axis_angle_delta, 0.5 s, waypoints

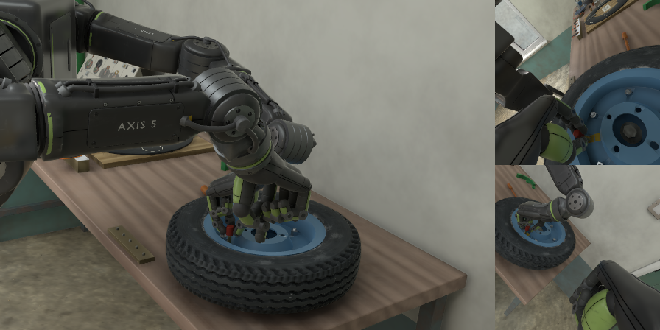R 422 -336 244, 1 0 -100, 70 71 0, 0, tips 21 44 81, 18 48 125, 6 44 75, -10 40 66, -22 39 60. L 406 -50 112, -1 0 -100, 77 -64 -1, 6, tips 16 -36 124, 24 -53 125, 6 -61 126, -10 -43 56, -22 -42 51. Base. Camera 325 -1059 607, 9 93 -34, 99 -7 7

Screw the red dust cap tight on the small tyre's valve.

right position: -0.1 -0.1 0.0; rotation: -0.51 -0.86 -0.08 0.1; thumb: 0.0 0.0 0.0; index: 0.0 0.0 0.0; middle: 0.0 0.0 0.0; ring: 0.0 0.0 0.0; little: 0.0 0.0 0.0
left position: -0.2 -0.1 0.1; rotation: 0.90 -0.31 0.30 0.3; gripper: 2.5; thumb: -0.1 0.9 0.1; index: 0.0 -1.4 0.1; middle: 0.0 -0.5 -0.1; ring: 0.0 0.2 0.7; little: 0.0 0.2 0.5
base: 0.0 0.0 0.0
